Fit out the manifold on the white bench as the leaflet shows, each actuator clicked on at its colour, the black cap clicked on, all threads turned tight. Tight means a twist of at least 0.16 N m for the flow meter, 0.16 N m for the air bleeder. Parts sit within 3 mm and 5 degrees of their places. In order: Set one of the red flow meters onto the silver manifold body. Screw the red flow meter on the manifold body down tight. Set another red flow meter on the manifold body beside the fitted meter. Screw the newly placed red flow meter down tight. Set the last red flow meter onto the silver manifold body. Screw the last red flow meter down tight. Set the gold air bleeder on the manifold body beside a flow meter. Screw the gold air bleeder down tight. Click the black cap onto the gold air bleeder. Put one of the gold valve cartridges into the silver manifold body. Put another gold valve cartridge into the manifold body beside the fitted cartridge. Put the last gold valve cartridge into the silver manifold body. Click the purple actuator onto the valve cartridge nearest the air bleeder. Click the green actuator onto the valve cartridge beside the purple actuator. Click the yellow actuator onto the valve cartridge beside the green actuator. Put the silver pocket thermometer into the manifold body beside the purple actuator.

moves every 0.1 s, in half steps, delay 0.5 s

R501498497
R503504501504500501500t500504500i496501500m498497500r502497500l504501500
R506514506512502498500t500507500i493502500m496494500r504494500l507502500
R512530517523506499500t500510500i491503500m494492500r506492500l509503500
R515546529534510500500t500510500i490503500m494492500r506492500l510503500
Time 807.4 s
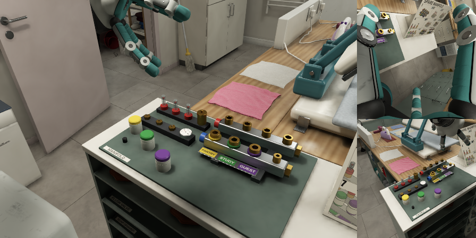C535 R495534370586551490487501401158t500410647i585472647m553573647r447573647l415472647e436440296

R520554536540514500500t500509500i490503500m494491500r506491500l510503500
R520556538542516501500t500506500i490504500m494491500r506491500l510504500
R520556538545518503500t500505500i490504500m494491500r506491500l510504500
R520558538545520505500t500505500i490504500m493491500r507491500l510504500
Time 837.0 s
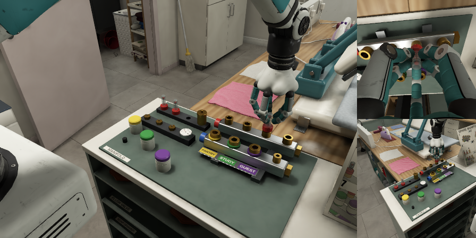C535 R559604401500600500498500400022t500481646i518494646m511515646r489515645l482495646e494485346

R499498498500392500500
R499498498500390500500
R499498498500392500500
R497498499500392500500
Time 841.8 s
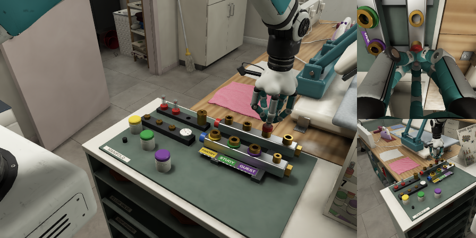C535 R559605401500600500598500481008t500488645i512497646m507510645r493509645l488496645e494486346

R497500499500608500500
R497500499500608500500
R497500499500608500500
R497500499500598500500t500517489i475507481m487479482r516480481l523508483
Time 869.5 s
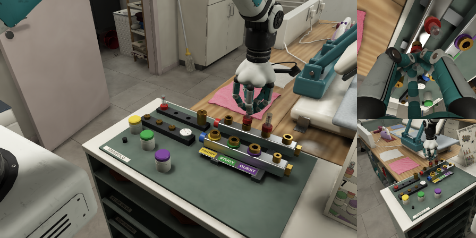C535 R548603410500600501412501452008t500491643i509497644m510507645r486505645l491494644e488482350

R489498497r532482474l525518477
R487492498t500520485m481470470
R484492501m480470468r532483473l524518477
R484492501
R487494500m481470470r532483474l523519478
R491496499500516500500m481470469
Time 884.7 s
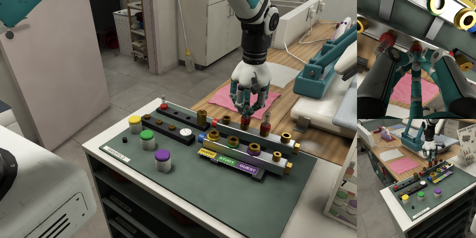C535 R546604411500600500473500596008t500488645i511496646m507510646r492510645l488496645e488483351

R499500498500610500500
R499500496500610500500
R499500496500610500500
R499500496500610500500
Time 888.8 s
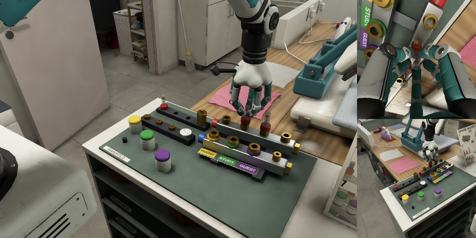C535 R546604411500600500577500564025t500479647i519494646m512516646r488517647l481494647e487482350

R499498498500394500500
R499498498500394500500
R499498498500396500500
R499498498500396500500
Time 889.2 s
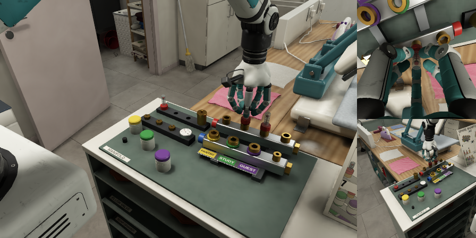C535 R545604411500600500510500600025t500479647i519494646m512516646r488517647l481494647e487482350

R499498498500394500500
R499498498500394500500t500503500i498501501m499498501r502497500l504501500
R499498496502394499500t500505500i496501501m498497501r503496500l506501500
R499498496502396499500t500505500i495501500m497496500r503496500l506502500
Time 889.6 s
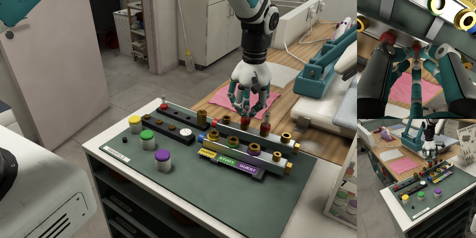C535 R546604411500600500437500578025t500479647i519494646m512516646r488517647l481494647e487482351

R499496498500396500500t500505500i494502500m496495500r503495500l506502500
R499498498500408500500t500505500i494502500m496495500r503495500
R499502498500446500500t500505497i493503496m496494496r504494496l508503495
R499504496500482500500t500513492i481506487m489484487r512485487l519507486
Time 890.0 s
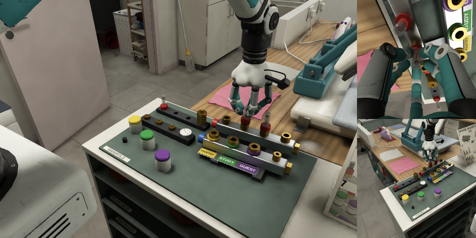C535 R545604411500600500401500511021t500482647i518494647m511515647r489515647l483495647e487482350

Rt500518487i475507480m485478480r517479480l526510479
R499502498500514500500t500516489i477506483m487481483r515482483l524510482
R499502498500554500500t500518488i475507480m486479481r516480481l526511479
R499502498500590500500t500519487i473508478m484477478r517477478l528511477
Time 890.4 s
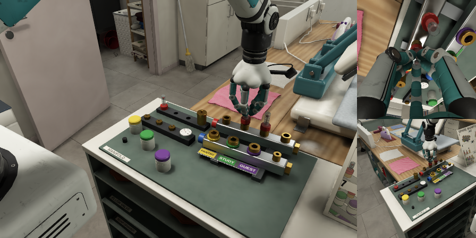C535 R546603411500600500412500453012t500486647i513496648m508512648r491511648l487495648e487482350

R499502496500606500500t500520485i471509475m482476476r518476476l530511474
R499500496500610500500t500521485i470509475m481475475r518474475l531511474
R499500498500610500500t500522484i469509474m481474474r519474474l532511473
R499500498500610500500t500523483i468510472m480473473r519473472l533512471
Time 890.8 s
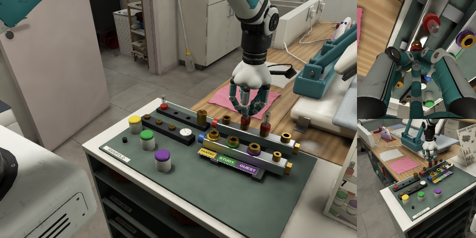C535 R546604411500600500406500465009t500488645i512496646m507510645r493510645l488496646e488483351

R499500498500610500500m480473472
R499500498500610500500
R499500498500608500500
R499500498500608500500
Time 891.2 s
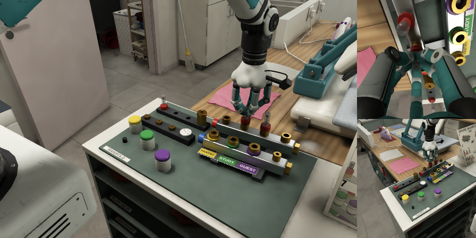C535 R546604411500600500405500532008t500488645i511496645m507510645r493510645l489496646e488483351

R499500498500610500500
R499500498500610500500
R499500498500608500500
R499500498502608499500
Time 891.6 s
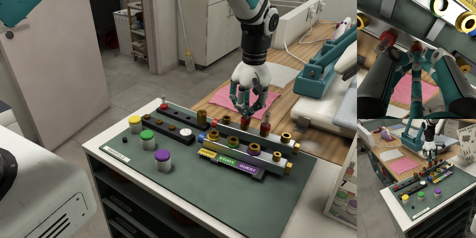C535 R546604411500600500467500594008t500488645i511496645m508510645r493510645l489496645e488483351

R499500498502608499500
R499500498500608500500
R499500498500608500500
R499500498500610500500
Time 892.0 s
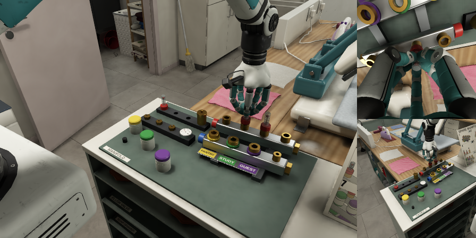C535 R546604411500600500545500589008t500488645i511496645m508510645r493510645l489496645e488483351

R499500498502610499500
R499500498502608499500
R499500498500608500500
R499500498500608500500
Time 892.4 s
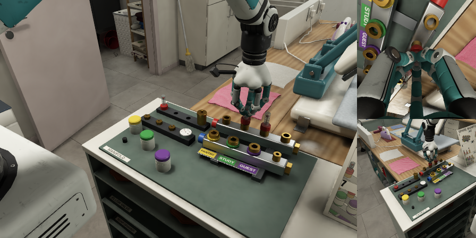C535 R546604411500600500592500540008t500488645i511496645m508510645r493510645l489496645e488483351

R499500498500608500500i468510471m479474472r519472472l533512470
R499500498502608499500
R499500496502608499500
R499500496500608500500
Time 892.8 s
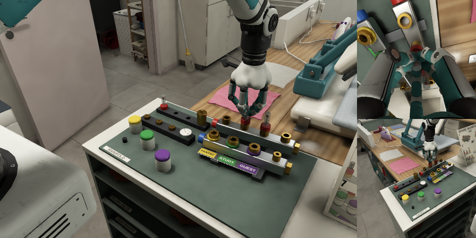C535 R546604411500600500588500452008t500488645i511496645m508510645r493510645l489496645e488483351

R499500498500608500500
R499500498500608500500t500522484i469510473m480475473r518473473l532511472
R499498496500582500500t500511493i483505489m489487489r510486489l517506489
R499494496500538500500t500499500i499500500m500499500r500499500l501500500
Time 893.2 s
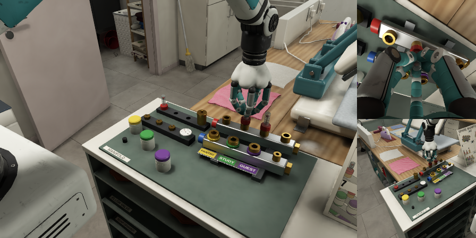C535 R546605411500600500527500404008t500488645i511496645m507510645r493510645l489496645e488483351

Ri501500500m500501500r500501500l499500500
R499494498m500501500
R499496498500500500500t500500499i500500499r500500499l500500499
Rt500500499i500500499m500501499r499501499l499500499
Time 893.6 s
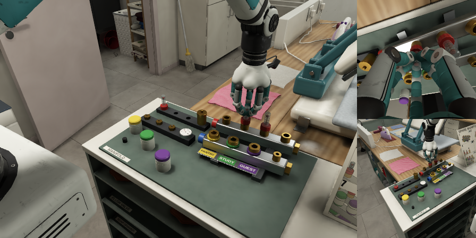C535 R546605411500600500457500410009t500488645i511496645m507510645r493510645l489496646e488483351

Rt500497499i503499499m502503499r498502499l497500499
Rr498503499l497500499
R499496498500492500500m501502500r499502500l498500500
R499498498500456500500t500498501i503500501m501502501r499502501l497499501
R499498498500416500500m501502501r499502501
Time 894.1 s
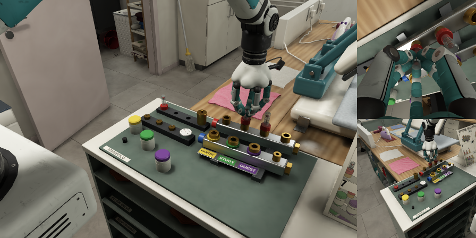C535 R546604411500600500453500412014t500485645i514495646m509512646r491512645l486495646e488483351

R499498498500396500500t500498502i502500501m501502501r499502502l497499501
R499498498502392499500t500498501i502499501
R499498498502392499500m501501501r499501501
R499498498500392500500
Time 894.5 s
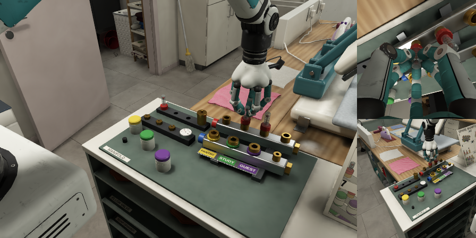C535 R546604411500600500465500406019t500482645i517494645m510514645r490514645l483495646e488483351

R499500498500392500500
R499500498500392500500
R499498496500392500500
R499498496500392500500
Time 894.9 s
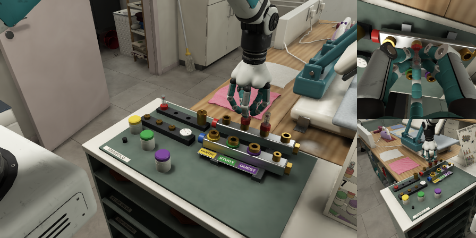C535 R546604411500600500541500409024t500480646i519494646m511516646r489516647l481494646e487482350

R499498498500392500500
R499498498500392500500
R499498498500392500500
R499498498500392500500
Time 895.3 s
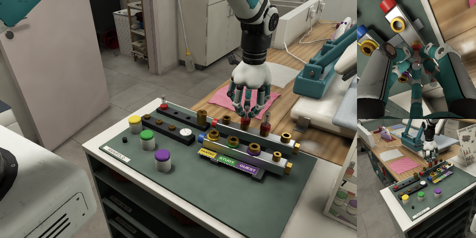C535 R545604411500600500594500466025t500480646i519494646m512516647r488516647l481494646e487482350

R501498497500392500500
R499498498500392500500
R499498498500392500500
R499498498500390500500
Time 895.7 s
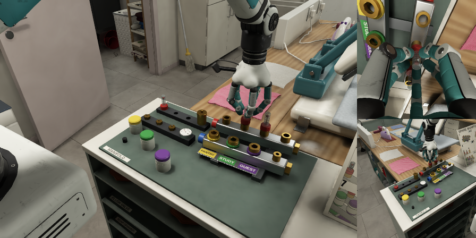C535 R545604411500600500590500544025t500480646i519494646m512516647r488516647l481494646e487482350

R499498498500390500500
R499498498500392500500
R499498498500392500500
R499498496499392498500
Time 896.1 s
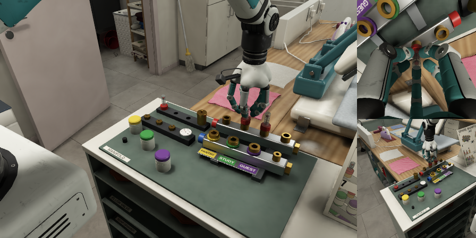C535 R546604411500600500532500595025t500480646i519494646m512516647r488516647l481494646e488482350

R499498496500392500500
R499498498500392500500i499500500m499499500r501499500l501500500
R499498498500392500500t500504500i496501500m497496500r503496500l504501500
R499498498500392500500i496502500
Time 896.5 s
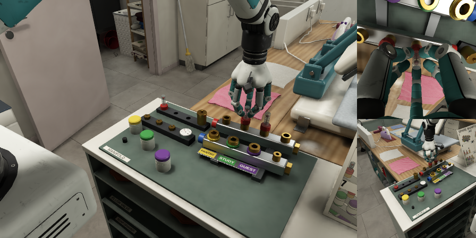C535 R546604411499600500453500588025t500480646i519494646m512516647r488516647l481494646e488483351

R499498498502392499500t500504500i495502500m497496500r503496500l505502500
R499498498502392499500t500504500i495502500m497496500r503495500l505502500
R499498498500412500500t500504500i495502500m497496500l505502500
R499500498500454500500t500504501r501499500
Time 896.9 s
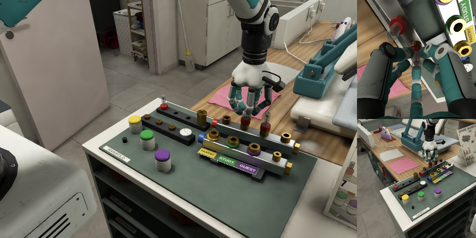C535 R546604411500600500404500528023t500480646i518494647m511515647r489515647l482494647e488483351

R499502498t500507496i488503493m493489493r508490493l512504493
R499504496t500515489i477506482m486479482r516480482l522508483
R499506496500520500500t500516488i475506481m485478480r517479481l524509481
R499504498500562500500t500514491i479505485m488481485r515483485l520508485
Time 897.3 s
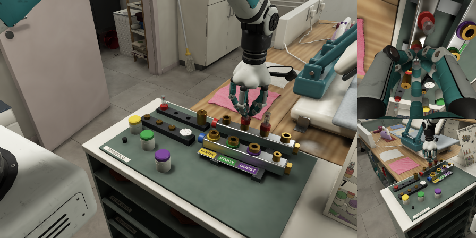C535 R546604411500600500410500456013t500485647i514496647m508512647r491511648l486495647e487482351

R499502498500596500500t500518488i474507480m485478480r517479480l525509480
R499502498500608500500t500520486i470509476m482475476r519476476l528510477
R501502497500610500500t500521485m482474475l529511476
R501502496500612500500i469509475r519475475
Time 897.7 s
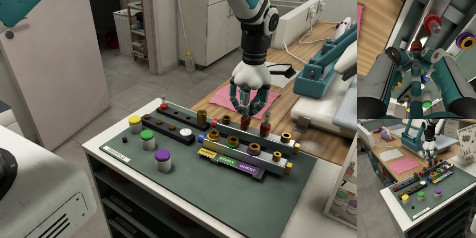C535 R545604411500600500411500455009t500487645i512497646m507510646r492509646l488496646e488483351

R499500496500612500500t500521485m482473474r520475475l530511475
R499500496500610500500t500522485i468509474r520474474
R499502496500610500500
R499500496500610500500
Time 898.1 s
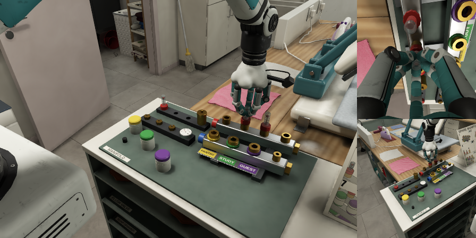C535 R545605411500600500403500526008t500487645i512497646m507510646r493509646l489496645e488483351

R499500496500610500500
R499502496500610500500
R499500496500610500500
R499500496500610500500
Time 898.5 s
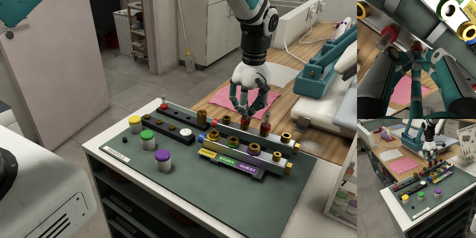C535 R546605411500600500452500588008t500487645i512497646m507510646r493509646l489496645e488483351

R499502496500610500500
R499500496500608500500
R499500496500608500500i468508474r520475475
R499502496500610500500
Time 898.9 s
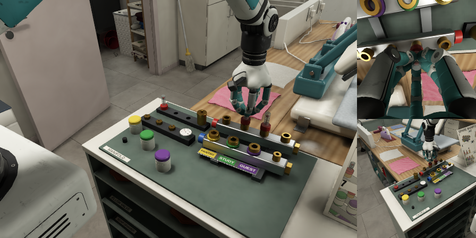C535 R546605411500600500530500596008t500488645i512497646m507510646r493509646l489496645e488483351

R499500498502610499500
R499500498502608499500
R499500498500608500500
R499500498501608502500
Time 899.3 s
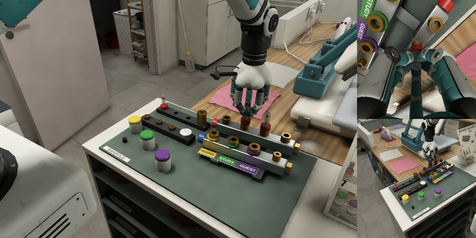C535 R546605411500600500584500554008t500487645i512497646m507510646r493509646l489496645e488483351

R499500498500608500500
R499500498500610500500
R499500498500610500500
R499500498502608499500
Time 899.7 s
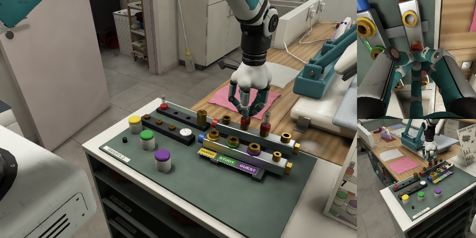C535 R546605411500600500597500477008t500487645i512497646m507510646r493509646l489496645e488483351

R499500498502608499500
R499500498500608500500
R499500498500606500500t500519487i472507479m484476478r518479480l526509480
R499498498500572500500t500508496i487503493m493489493r508490493l512504493
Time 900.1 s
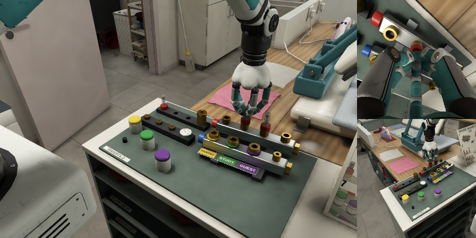C535 R546605411500600500542500409008t500487645i512497646m507510646r493509646l489496645e488483351

R499494498500530500500t500499500i499500500m500500501r500499500l500500501
Ri501500500m500501500r500501500l499500500
Rt500500499r500500499
Rt500500499i500500499m500500499r500500499l500500499
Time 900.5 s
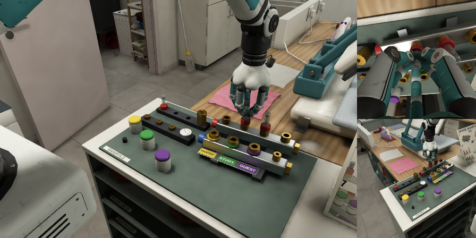C535 R545605411500600500474500403008t500487645i512497646m507510646r493509646l489496645e488483351

Rt500499499i501500499m501501499r499501499l499500499
Rt500496499i503499499m502503499r498503499l497499499
Ri504499499m502503499r498503499l496499499
R499496498t500498500i503499500l497499500
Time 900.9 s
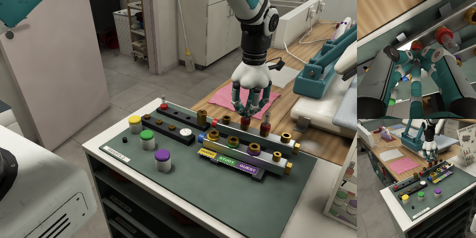C535 R545604411500600500453500412013t500485646i514496647m508511647r492511647l487495647e488483351

Rt500499501i502499501m502503501r498503501l497499501
Ri502499501
Rt500499501r499502501l498499501
Rt500499501
Rt500499501
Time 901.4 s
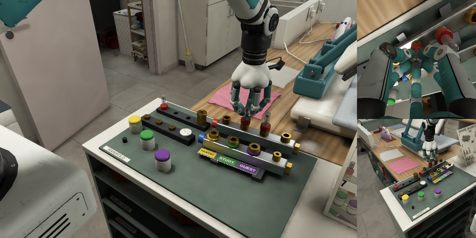C535 R545604411500600500453500412020t500481645i517495645m510514646r490514645l483495645e488483351

R499498498500484500500
R499498498500444500500
R499498498500408500500
R499498498500394500500
R499498498500392500500
R499498498500392500500
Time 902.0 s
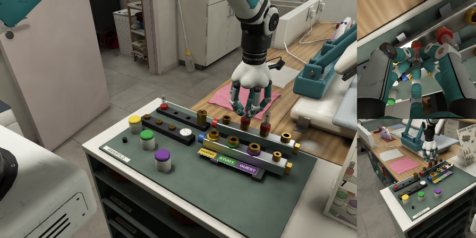C535 R545604411500600500454500411024t500480646i519494646m511516647r488516646l481494646e488483351

R499498498500392500500
R499498498500392500500
R499498498500392500500
R499498498501392502500
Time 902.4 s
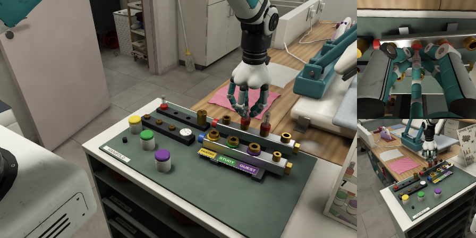C535 R546604411500600500508500400024t500480647i519494646m511516647r488516646l481494646e487483351

R499498498501390502500
R501498496500390500500
R501498496500392500500
R499498498500392500500
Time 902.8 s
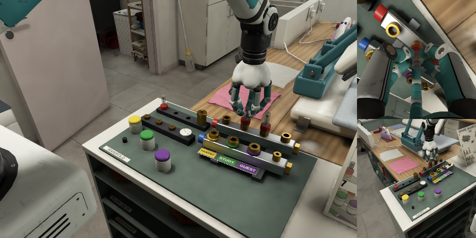C535 R546604411500600500583500444024t500480647i519494646m511516647r488516646l481494646e487483351

R499498498500392500500
R499498498500392500500
R499498498500392500500
R499498498500392500500
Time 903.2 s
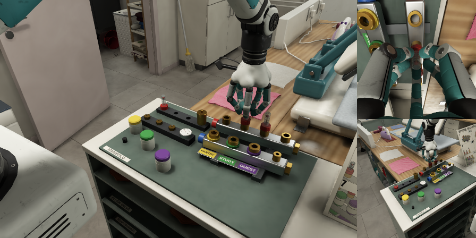C535 R546604411500600500598500522024t500480647i519494646m511516647r488516646l481494646e488483351

R499498498500392500500t500503500i498500500m499498500r501498500l502501500
R499498498500392500500t500505500i496501500m497496500r502497500l504502500
R499498498500392500500t500505500i496501500r503497500
R499498498500392500500t500505500i496501500m497496500r503496500l505502500
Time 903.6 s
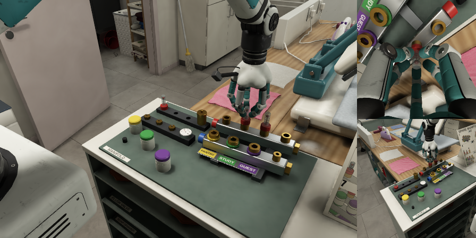C535 R546604411500600500553500585024t500480647i519494646m511516647r488516646l481494646e488483351

R499498498500408500500t500505500i495502500m497496500r503496500l505501500
R499500498500450500500r503496500l505501500
R499502498500484500500t500504498i496501498m497496497r502497498l504501498
R499504498t500513492i484505489m490484488r511486489l517506489
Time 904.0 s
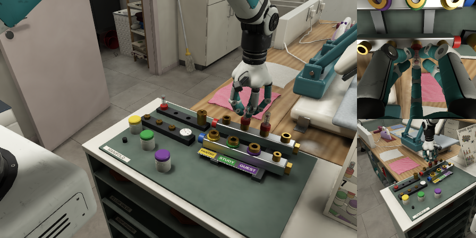C535 R546604411500600500476500597019t500483647i517494647m510514647r489514646l483495647e488483351

R499506498500516500500t500520486i475508480m485477479r516479480l525509480
R499504498500558500500t500517489i479506485m487479483r514482484l522508484
R499502498500592500500l521507485
R499502498500604500500t500517488i478507484m486478482r514481483l522507483
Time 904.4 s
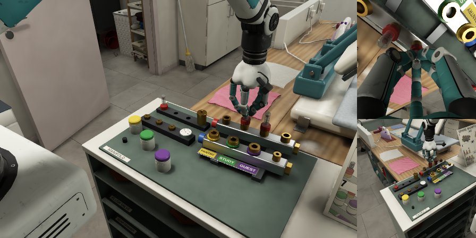C535 R546604411500600500431500572012t500486648i514496647m508512648r492511647l487496647e488483351

R497502499500606500500t500518488i477508484r514480483l523508483
R497502499502608499500i477508483
R499500498502608499500t500520486i475508481m484476479r516479481l525509480
R499500498500608500500
